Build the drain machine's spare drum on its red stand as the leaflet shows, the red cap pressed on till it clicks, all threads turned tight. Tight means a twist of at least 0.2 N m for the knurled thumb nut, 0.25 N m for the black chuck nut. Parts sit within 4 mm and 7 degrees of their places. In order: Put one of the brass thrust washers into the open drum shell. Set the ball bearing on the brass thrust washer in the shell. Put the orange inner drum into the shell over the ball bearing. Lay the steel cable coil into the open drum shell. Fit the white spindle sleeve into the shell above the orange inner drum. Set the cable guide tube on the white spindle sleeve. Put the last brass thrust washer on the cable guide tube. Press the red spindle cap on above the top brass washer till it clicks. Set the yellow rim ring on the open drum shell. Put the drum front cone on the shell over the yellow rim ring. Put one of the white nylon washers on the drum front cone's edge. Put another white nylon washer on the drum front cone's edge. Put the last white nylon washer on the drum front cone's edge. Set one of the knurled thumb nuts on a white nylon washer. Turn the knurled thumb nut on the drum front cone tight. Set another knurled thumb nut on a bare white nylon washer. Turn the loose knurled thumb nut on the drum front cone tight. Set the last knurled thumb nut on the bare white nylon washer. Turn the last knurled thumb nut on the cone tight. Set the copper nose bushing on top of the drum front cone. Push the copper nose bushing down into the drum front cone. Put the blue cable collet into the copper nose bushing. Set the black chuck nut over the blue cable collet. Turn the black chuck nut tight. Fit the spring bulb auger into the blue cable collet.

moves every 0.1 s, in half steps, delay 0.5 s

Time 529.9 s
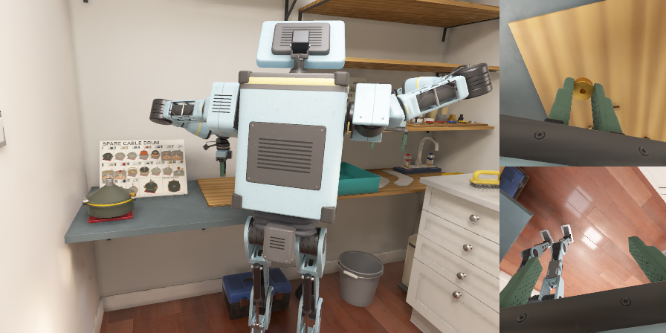C515 R650563578500600501595500468110e679492508 L467609624500600500508500600023e407529583

L423486452498464502500
L423488454500464502500
L423486454500464500500
L423486452500464500500e513476419
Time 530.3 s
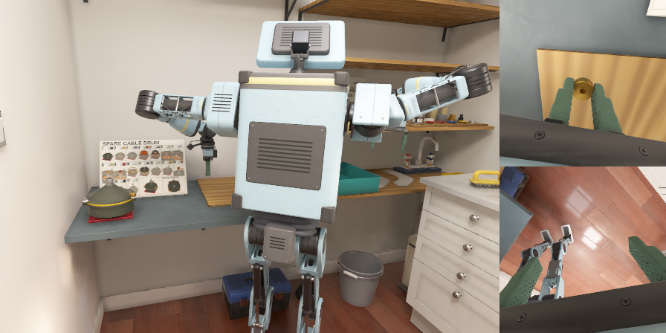C515 R650563578500600501595500468110e679492508 L450606614500600500482500598023e400521563

L423486452500464500500e517480422
L423486452500466500500e520482428
L421488453498466502500e522484437
L421486455500464502500
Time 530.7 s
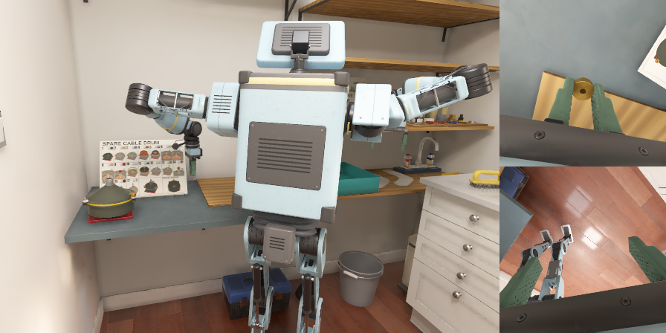C515 R650563578500600501595500468110e679493508 L433603603500600500455500590023e399514543

L421486453500464500500
L418486449500464500500
L418486449498464500500e520494460
L418486449498464502500e516500465
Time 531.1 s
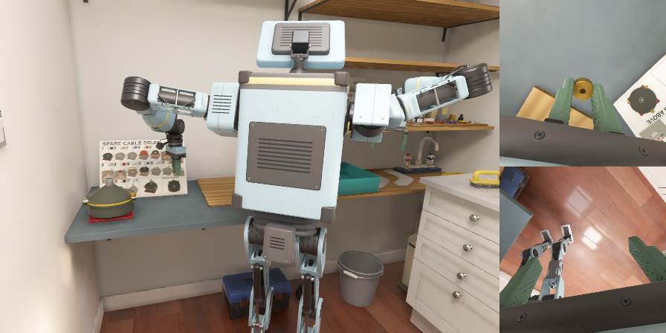C515 R650564578500600500595500468110e679493508 L416600593500600500433500575023e403509526

L416484449500464502500
L414484448500464502500
L412484448498466500500
L410484446498466500500
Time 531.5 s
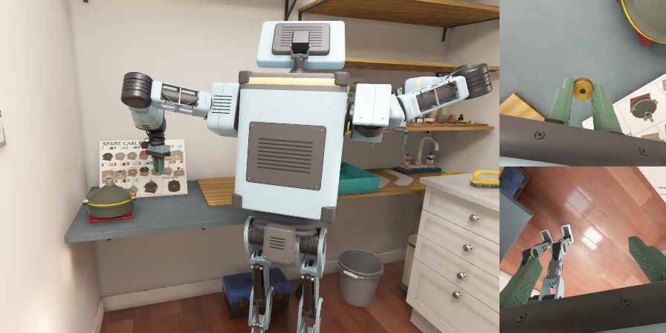C515 R650563578500600501595500468110e679493508 L399597582500600500416500554023e408506514

L407486445500466502500
L409490444500466502500e496520499
L409498442500466500500
L407508445498468500500
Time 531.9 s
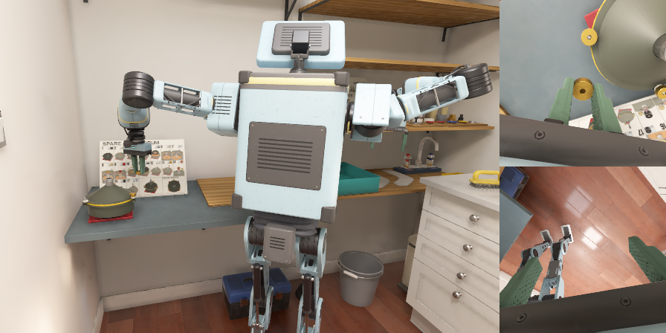C515 R650563578500600501595500468110e679492508 L381594571500600500404500529023e411506508

L412524448498470502500
L419540453498472502500
L441556465500478502500
L464564478500486502500
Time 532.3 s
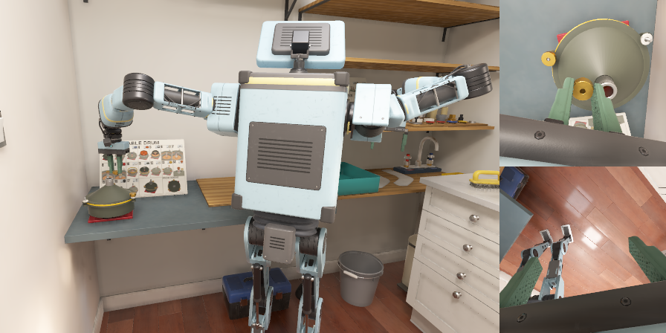C515 R650563578500600501595500468110e679492508 L361591559500600500400500504023e411508507

L482554491498494502500
L494534499
L500516502
L502506500
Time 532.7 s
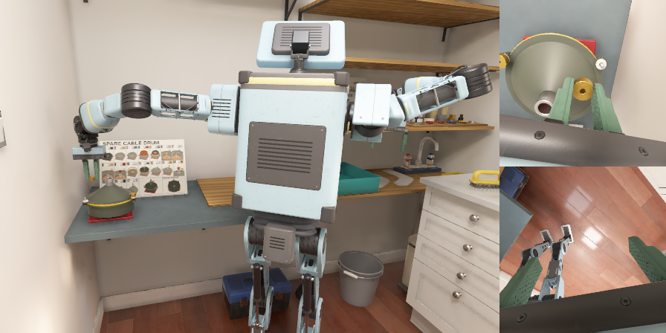C515 R650563578500600501595500468110e679493508 L342596547501600500402501481023e407517513

hold
hold
hold
hold
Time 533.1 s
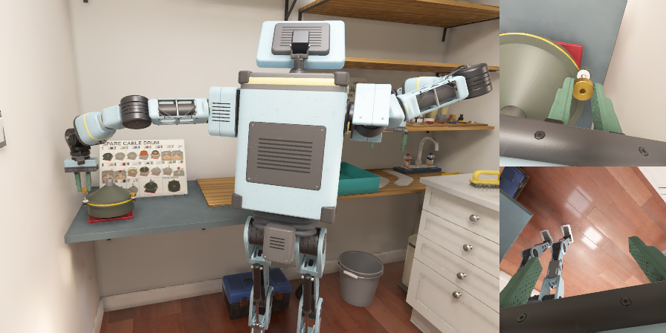C515 R650563578500600501595500468110e679492508 L337607545500600500403500474023e404525517

L500498500
hold
L500498500
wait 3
L498504500
L496508503
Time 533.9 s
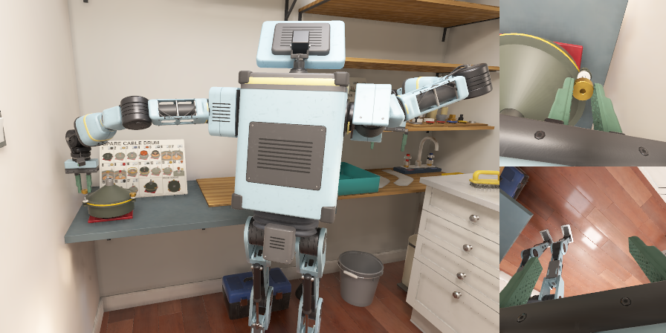C515 R650563578500600501595500468110e679492508 L338607545500600499403500474023e404526517

L495510505
L495510505
L496510503
L500510500
L500510500
L500510500
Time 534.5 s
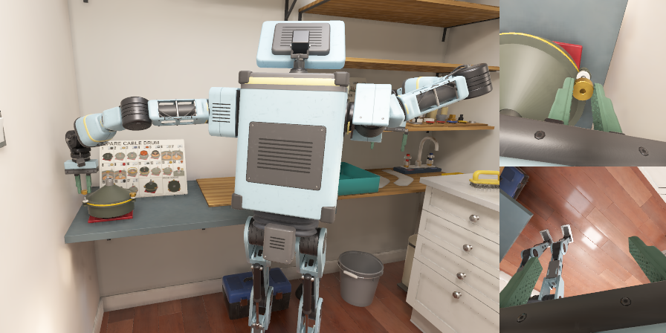C515 R650563578500600501595500468110e679492508 L337608545500600500403500474023e404526518

L500510500
L500510500
L500510500
L500510500
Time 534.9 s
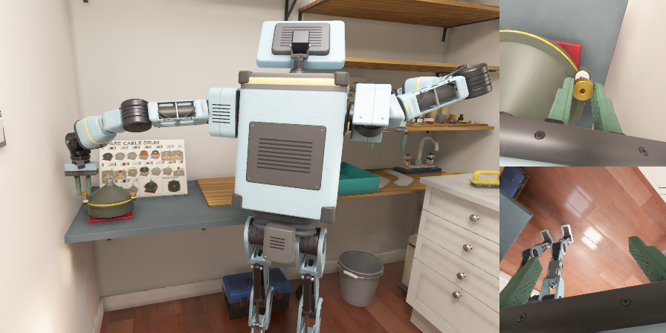C515 R650563578500600501595500468110e679492508 L337611545500600499403500474023e404528519

L500508500
hold
hold
hold
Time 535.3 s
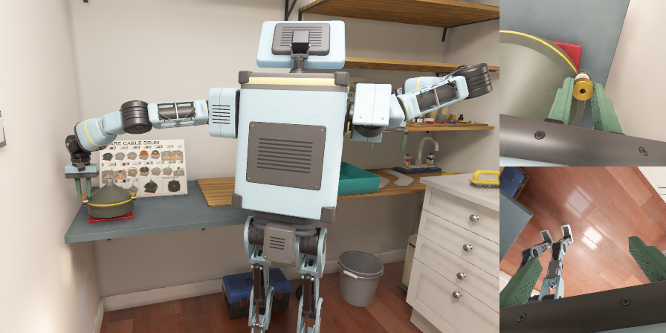C515 R650563578500600501595500468110e679492508 L336613545500600499403500474023e403530520

hold
hold
hold
hold
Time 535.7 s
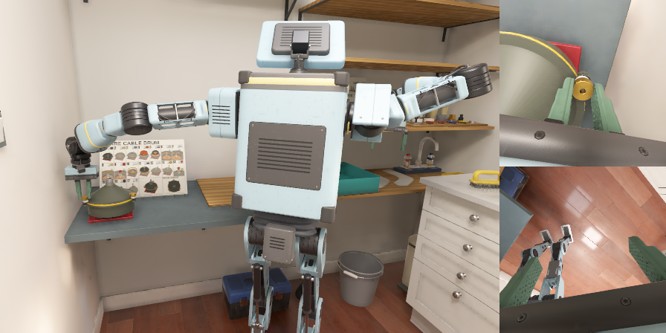C515 R650563578500600501595500468110e679492508 L336614545500600499403500474023e403531520

hold
L500500500500542500500
L500502500500586500500
L500502500500604498500
L500504500500606498500
L500504500500606498500
L500504502500600498500
L500504502500576498500
L500504502500550498500
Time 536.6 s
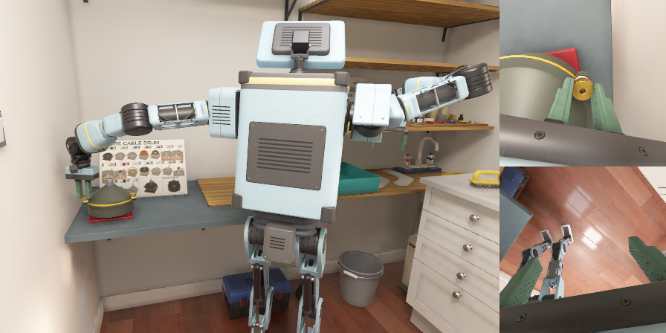C515 R650563578500600501595500468110e679492508 L336614545500600499401500514023e404531519

L500504500500538498500
L500504500500534498500
L500504500500534498500
L500504502500540498500
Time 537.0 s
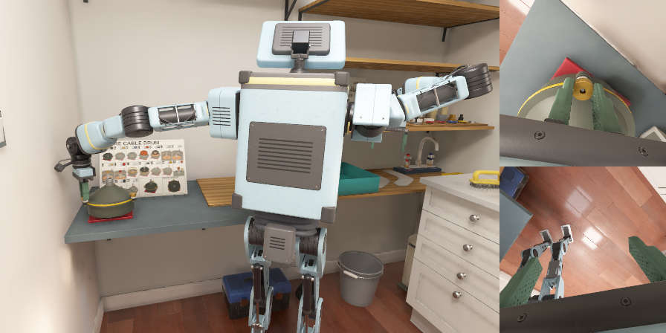C515 R650563578500600501595500468110e679492508 L336614545499600500437500577023e404533519

L500504502500564498500
L500504502500588498500
L500504502500600498500
L500504502500604498500
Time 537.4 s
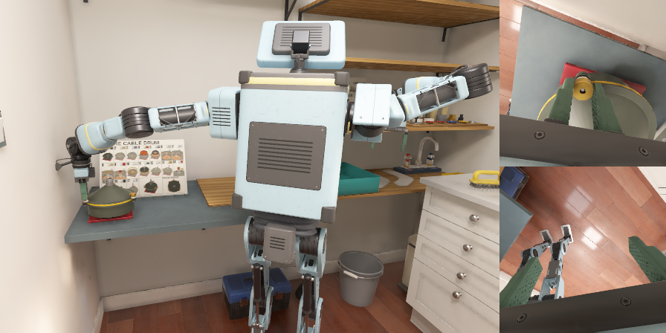C515 R650563578500600501595500468110e679492508 L336614545499600500461500592023e404534518

L500504502500606498500e498500502
L500504500500600498500
L500504500500576498500
L500504502500550498500
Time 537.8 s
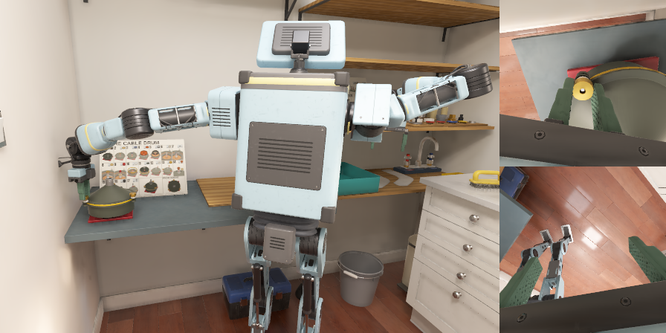C515 R650563578500600501595500468110e679492508 L336614545500600500513500599023e404535518

L500504502500538500500
L500504502500534500500
L500504502500534498500
L500504502500540498500
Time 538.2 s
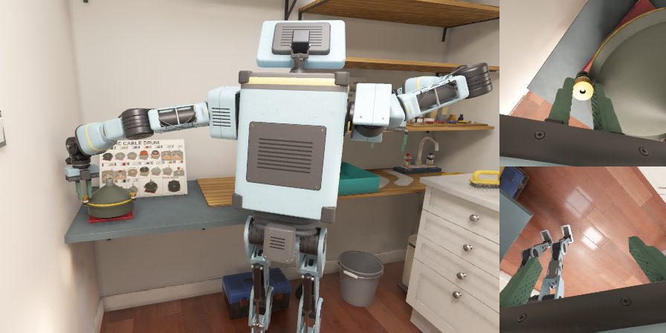C515 R650563578500600501595500468110e679492508 L336614545500600500577500564023e404535518

L500504502500564498500
L500504502500574498510
L500502502500514500500
L500500500500444500500
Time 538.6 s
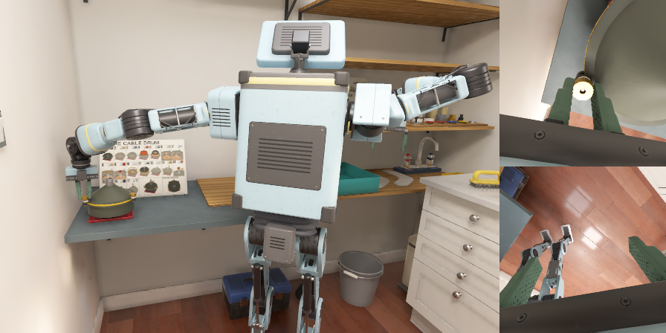C515 R650563578500600501595500468110e679492508 L336614545500600500592501540023e405536518

L500498498500430500500
L500500500500450500500
L500500500500462500500
L500500500500466500500
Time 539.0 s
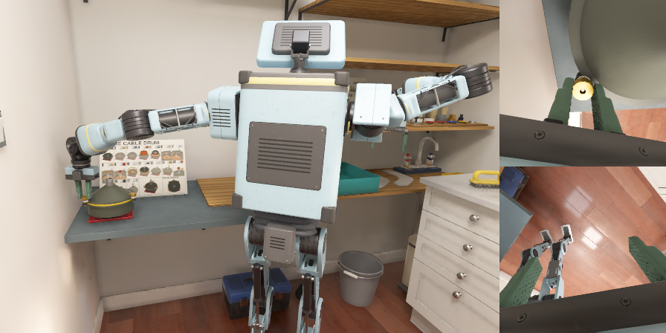C515 R650563578500600501595500468110e679492508 L337615545500600500600500500031e405536518

L500500500500466500500
L500500500500460500500e499492504
L500500500500436500500
L500500500500410502500
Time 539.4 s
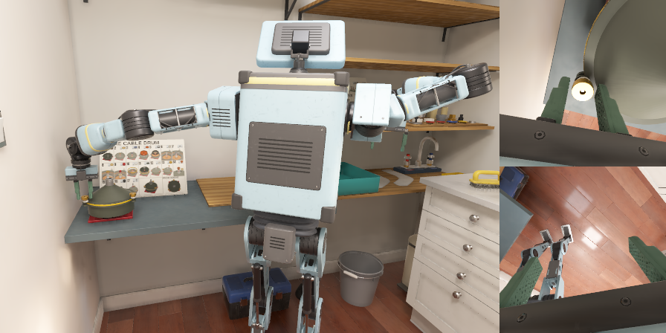C515 R650563578500600501595500468110e679492508 L336614545500600499591501542033e405536518

L500500500500398502500
L500500498500394500500
L500500500500394500500
L500500500500396502500
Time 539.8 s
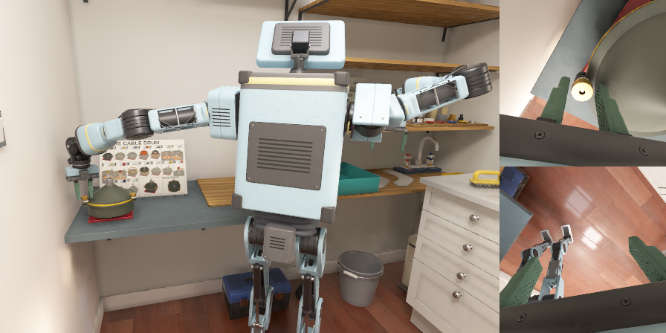C515 R650563578500600501595500468110e679492508 L336614545500600499574500567033e404535518

L500500500500394502500
L502500500500394500500e498490502
L500500500500394500500
L500500500500394502500
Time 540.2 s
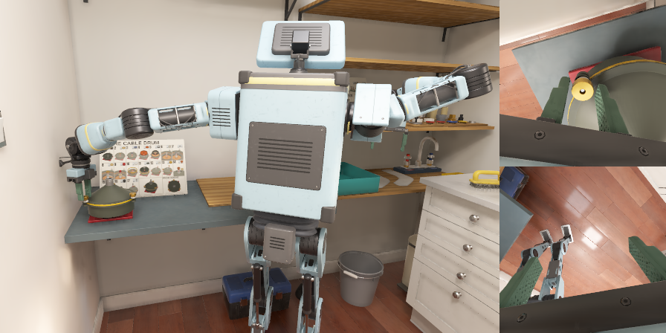C515 R650563578500600501595500468110e679492508 L336614545500600500508500600033e404535519

L500500500500396502500
L500500500500400500500
L500500500500424500500
L500500500500450500500
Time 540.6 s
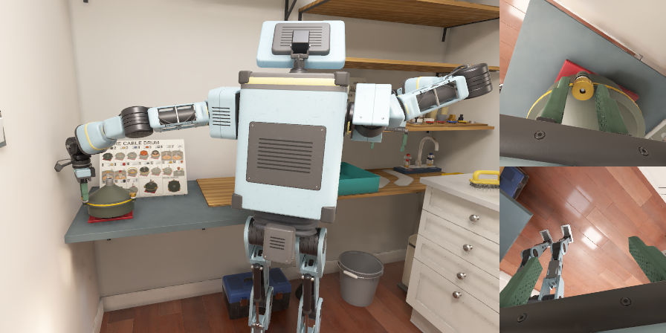C515 R650563578500600501595500468110e679492508 L337614545500600500435500576033e404534519

L500500498500462500500
L500500498500466500500
L500500500498466500500
L500500500498474500479
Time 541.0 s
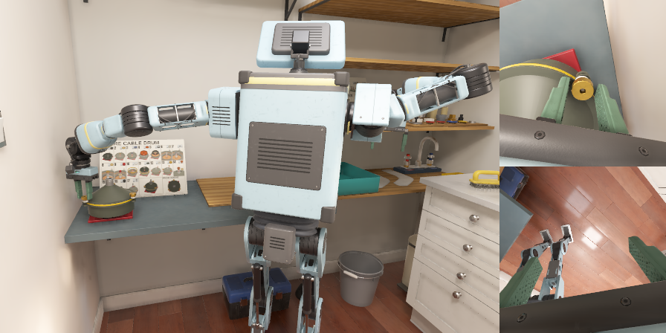C515 R650563578500600501595500468110e679492508 L336614545500600500401500512033e404532519

L500500502500524500500
L500500500502576500500
L500500500502602500500
L500500500500602500500e500500500
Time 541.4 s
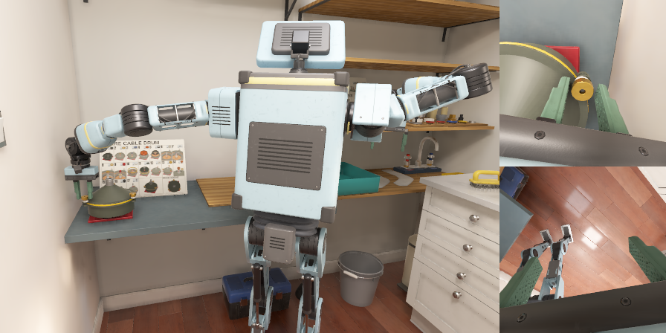C515 R650563578500600501595500468110e679492508 L336615545500600500401500483033e404532520

L500500500500576498500
L500500500500550498500
L500500500500538500500
L500500500500536500500
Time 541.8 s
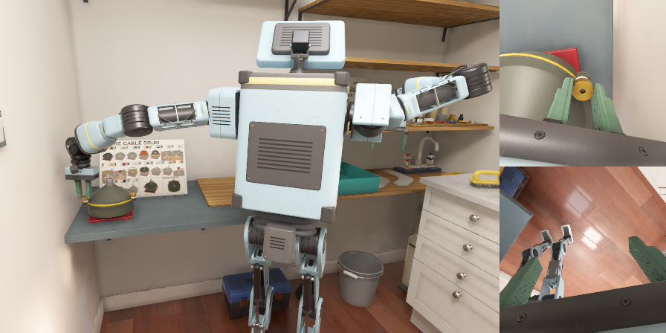C515 R650563578500600501595500468110e679492508 L336615545500600500401500511025e404532519

L500500500500536498500
L500500500500540500500
L500500502500562500500
L500500502500588498500
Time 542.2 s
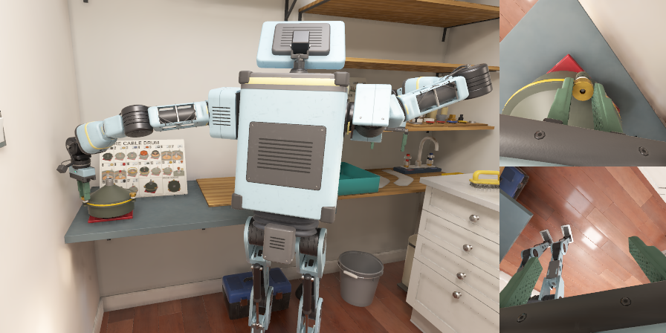C515 R650563578500600501595500468110e679493508 L336615545500600500419500559025e404533519

L500500500500604498500
L500500500500606498500
L500500500500606498500
L500500500500602498500
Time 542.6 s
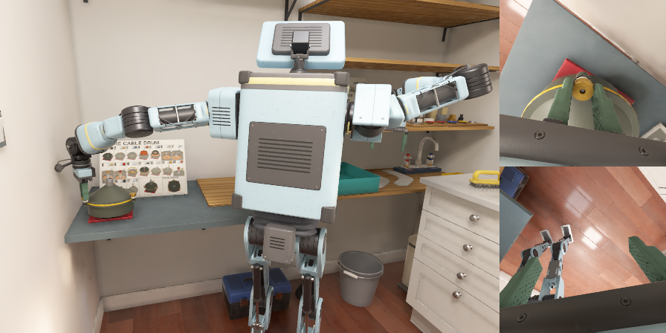C515 R650563578500600501595500468110e679493508 L336615545499600500441500580024e404533519

L500500500500576500500
L500500502500550500500
L500500502500538500500
L500500502500536500500
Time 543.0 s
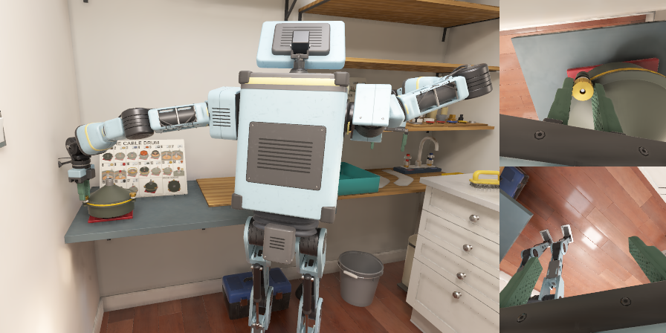C515 R650563578500600501595500468110e679493508 L336615545500600500512500599024e405535518

L500500500500534500500
L500500500500538500500
L500500500500564500500
L500500502500590498500e498496502
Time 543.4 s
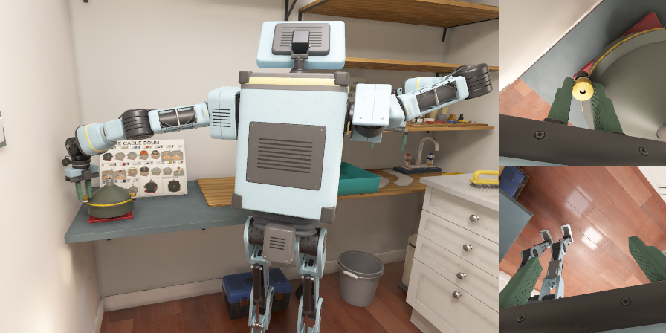C515 R650563578500600501595500468110e679493508 L336615545500600500559500580024e405536518

L500500502500604498500
L500500502500596500510
L500500502500548500509
L500500500500496500500
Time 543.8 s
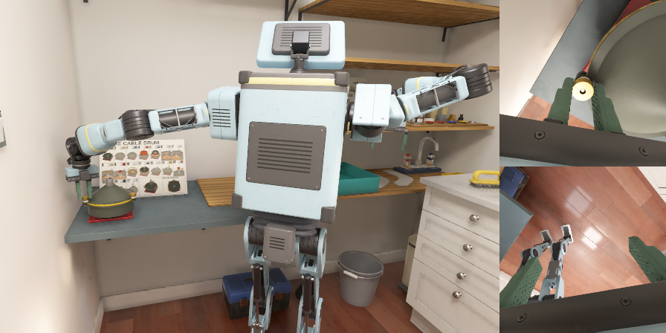C515 R650563578500600501595500468110e679493508 L336615545500600500580500560024e405536518

L500500498500470500500
L500500498500464500500
L500500500500464500500
L500500500500460500500
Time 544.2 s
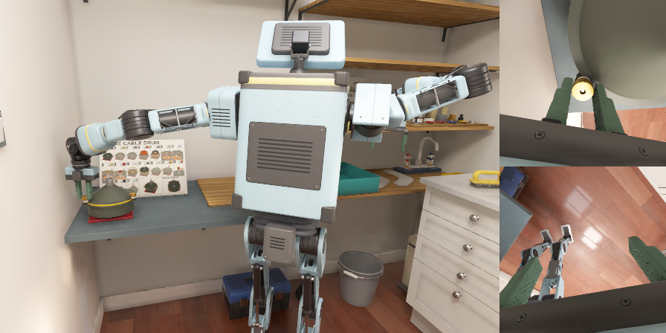C515 R650563578500600500595500468110e679492508 L336615545499600500600500496034e405536518

L500500500500436500500
L500500500500410500500
L500500500500396502500
L500500500500394502500
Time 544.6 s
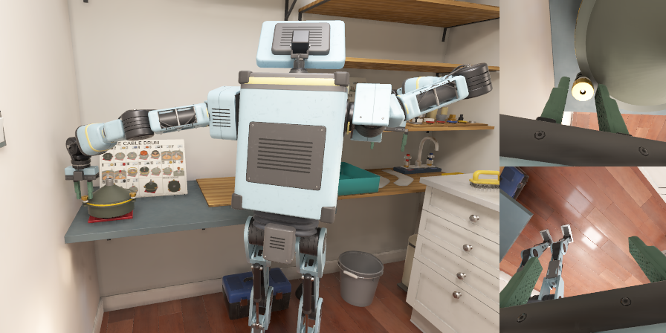C515 R650563578500600501595500468110e679492508 L336615545500600500599500516033e405536518

L500500498500394500500e499490504
L500500498500394500500
L500500500500394502500
L500500502500394502500
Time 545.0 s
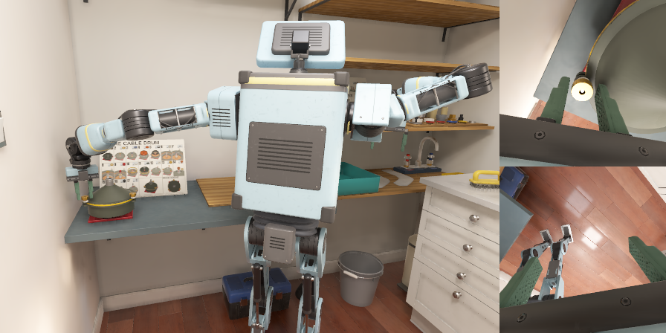C515 R650563578500600501595500468110e679492508 L336615545500600500577500564033e405536518

L500500500500394500500
L500500500500396500500
L500500500500394500500
L500498500500394502500
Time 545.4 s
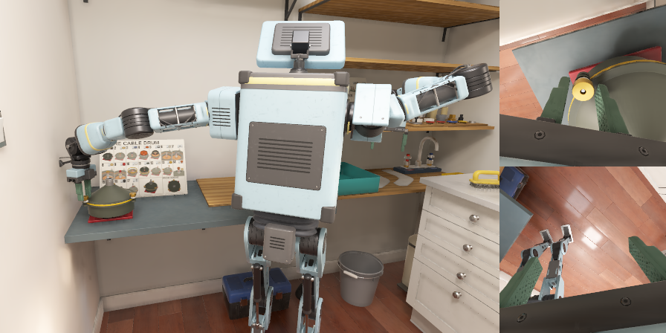C515 R650563578500600501595500468110e679492508 L336615545500600500509500600033e404535519

L500498500500394502500
L500500500500392500500e497488507
L500502500500394500500
L500500500498402502500
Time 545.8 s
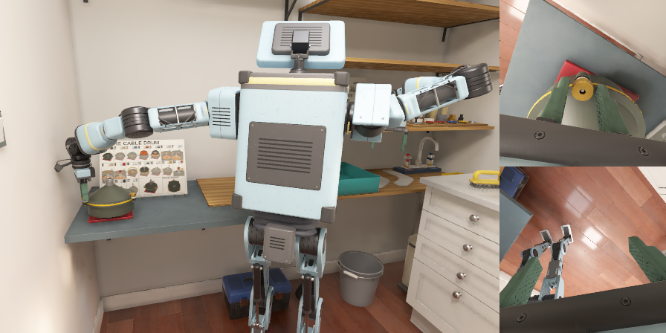C515 R650563578500600501595500468110e679492508 L336615545500600500436500577033e404534519

L500500500500438502500
L500500500500478500500
hold
hold
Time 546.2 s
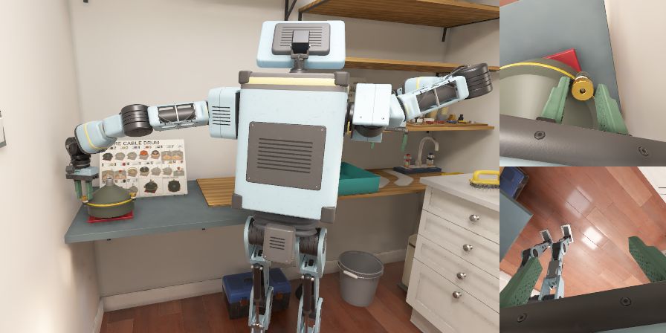C515 R650563578500600501595500468110e679492508 L336615545500600500400500508033e404532519

L500500500500544500479
L500500500500588500500
L500500500500604498500
L500500500500606498500
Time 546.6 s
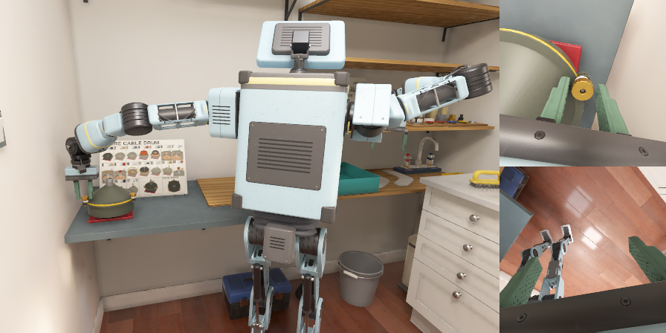C515 R650563578500600501595500468110e679492508 L336615545500600500404500471033e404531520

L500500500502606498500
L500500500502602498500
L500500500500576500500
L500500500500550500500
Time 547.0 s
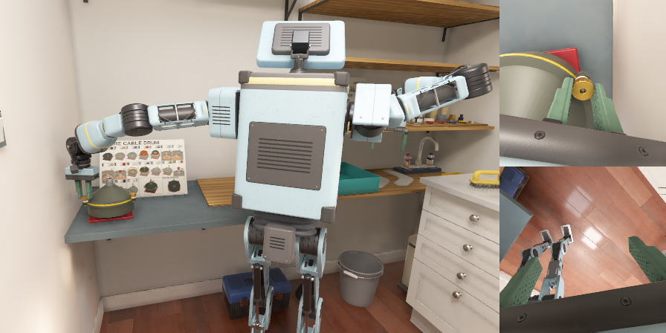C515 R650563578500600501595500468110e679492508 L336615545500600499401500512025e404532520

L500500500500538500500
L500500500500536500500
L498500500500534498500
L498500500500538498500
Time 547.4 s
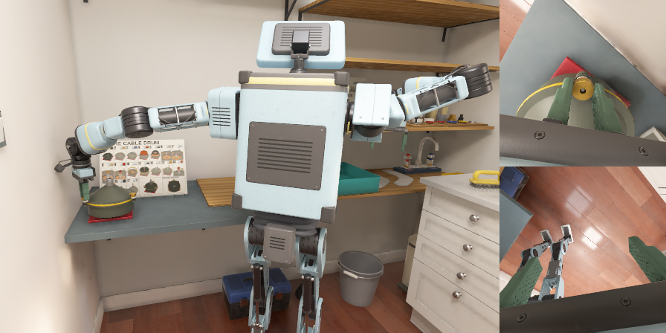C515 R650563578500600501595500468110e679492508 L337615545500600500435500576025e404534519

L498500500500564500500
L498500500500590500500
L498500500500602500500
L498500500500604500500e500498500
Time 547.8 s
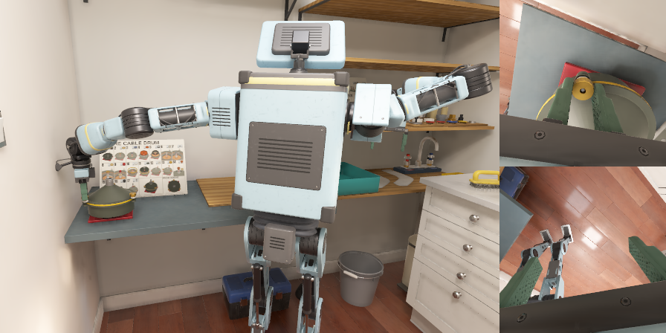C515 R650563578500600501595500468110e679492508 L337615545500600500460500592025e404534518

L498500502500606500500
L498500502500606500500
L498500502500606498500
L498500502500606498500
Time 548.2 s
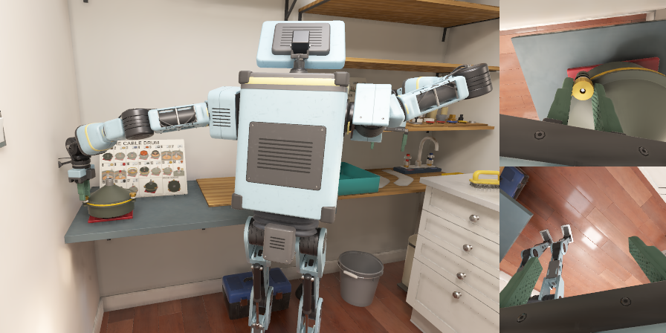C515 R650563578500600501595500468110e679492508 L337615545500600500512500599025e405535518

L498500502500608500500
L500500502502592500510
L500500502502518500508
L500500500500440500500
